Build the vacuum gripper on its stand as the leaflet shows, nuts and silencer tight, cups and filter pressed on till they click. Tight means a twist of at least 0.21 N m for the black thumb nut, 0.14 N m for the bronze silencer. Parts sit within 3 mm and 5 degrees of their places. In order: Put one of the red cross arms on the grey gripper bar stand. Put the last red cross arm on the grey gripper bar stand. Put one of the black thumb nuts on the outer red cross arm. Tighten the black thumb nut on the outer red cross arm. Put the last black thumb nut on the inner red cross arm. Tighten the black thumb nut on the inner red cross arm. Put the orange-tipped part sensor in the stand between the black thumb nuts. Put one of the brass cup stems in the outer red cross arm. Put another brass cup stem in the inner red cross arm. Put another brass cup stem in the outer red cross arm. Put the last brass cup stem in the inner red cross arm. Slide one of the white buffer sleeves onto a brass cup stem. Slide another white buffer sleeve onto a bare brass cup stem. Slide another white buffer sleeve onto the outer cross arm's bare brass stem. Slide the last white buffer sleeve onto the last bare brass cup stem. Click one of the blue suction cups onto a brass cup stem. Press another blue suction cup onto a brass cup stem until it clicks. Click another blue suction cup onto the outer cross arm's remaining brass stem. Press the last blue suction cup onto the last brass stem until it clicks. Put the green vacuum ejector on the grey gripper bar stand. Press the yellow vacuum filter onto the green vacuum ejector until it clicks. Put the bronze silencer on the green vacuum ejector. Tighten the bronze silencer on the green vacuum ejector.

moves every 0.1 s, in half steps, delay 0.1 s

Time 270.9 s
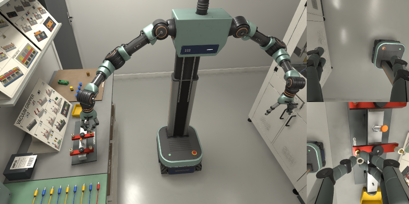C541 R413731451491600497403491479003t500490645i512511646m488509646e448659525 L706729486500600500400500490126t500575645i512426647m488426647e704655564

R500502503
R500504503
R500504503
R500506503
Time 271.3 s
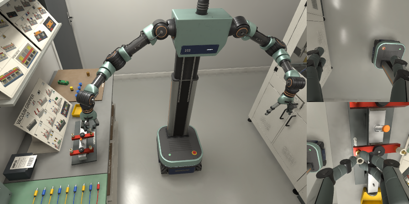C541 R413732451492600498403492479003t500490645i512511646m488509646e448660524 L706729486500600500400500490126t500575645i512426647m488426647e704655564

R501508502
R501508502
R500508503
R500508503
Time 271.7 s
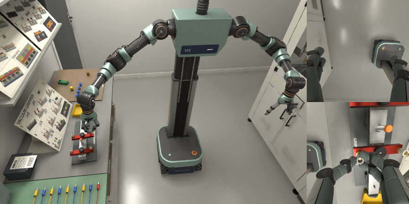C541 R413734451492600498403492479003t500490645i512511646m488509646e449661524 L706729486500600500400500490126t500575645i512426647m488426647e704655564

R500508503
R501506502
R501506502
R500508503
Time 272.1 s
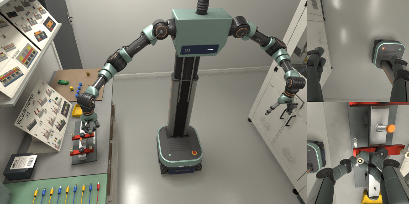C541 R413736451492600498403492479003t500490645i512511646m488509646e450662523 L706729486500600500400500490126t500575645i512426647m488426647e704655564

R500506503
hold
hold
Rt500506498i500495499m500497499
Rt500502499i500498499m500499499
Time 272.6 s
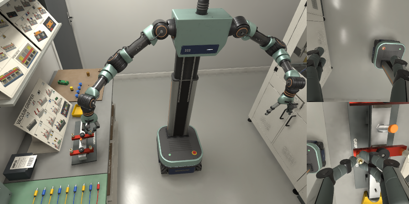C541 R413737451492600498403491479003t500490645i512511647m488510646e450663523 L706729486500600500400500490126t500575645i512426647m488426647e704655564

Rt500499500i500501500m500501500
Rt500498500i500502500m500502500
Rt500496500i500503500m500503500
Rt500495500i500504500m500504500
Rt500492500i500508500m500509500
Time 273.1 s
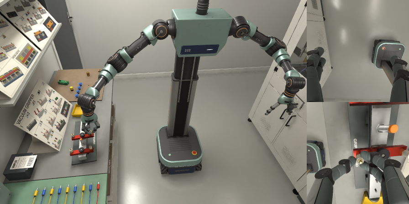C541 R413737451492600498403491479011t500486645i512515647m488513646e450663523 L706729486500600500400500490126t500575645i512426647m488426647e704655564

hold
Ri500503500m500505500
hold
R501494502t500495500i500503500m500504500
